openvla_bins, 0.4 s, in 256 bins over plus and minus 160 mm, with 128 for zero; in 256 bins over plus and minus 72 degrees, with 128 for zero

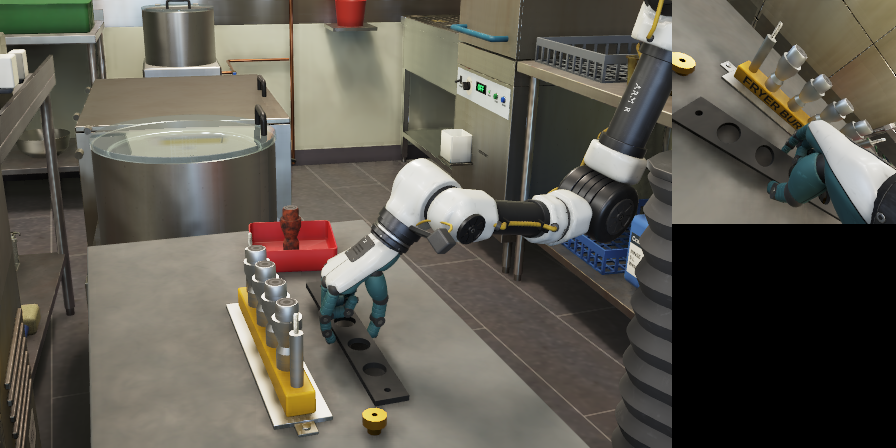R 21 150 1107, -3 91 40, -96 10 -28, 29, tips 15 16 125, 15 76 125, 6 43 74, -10 40 66, -21 39 60. Base. Camera 538, 0 -94 -34

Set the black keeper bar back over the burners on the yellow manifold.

128 128 128 128 128 128 27 128 138 126 129 117 126 128 128 126 128 128 126 128 128 127 128 128 128
